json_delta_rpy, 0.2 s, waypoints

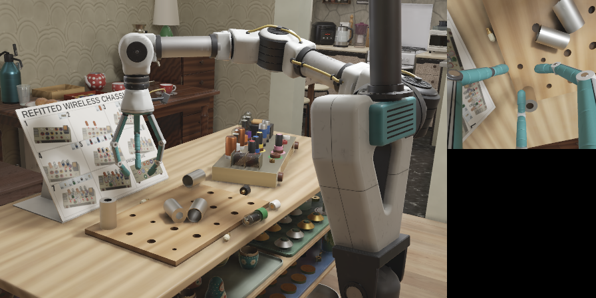R 607 64 133, -1 0 -100, -80 60 0, 49, tips 0 -31 199, 27 16 199, -27 15 200. Base. Camera -368 847 548, 64 -72 -28, -74 -67 3

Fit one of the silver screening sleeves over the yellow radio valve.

{"arm": {"position": {"x": -7.0, "y": 73.4, "z": -11.5}, "rotation": {"roll": 0.2, "pitch": -0.5, "yaw": 6.1}, "grip": 0.29, "thumb": {"thumb_x": 0.0, "thumb_y": -1.0, "thumb_z": 0.0}, "index": {"index_x": 0.1, "index_y": 0.2, "index_z": 0.0}, "middle": {"middle_x": -1.0, "middle_y": 1.0, "middle_z": 0.0}}, "base": {"forward": 0.0, "left": -0.1, "turn_left": 0.0}}
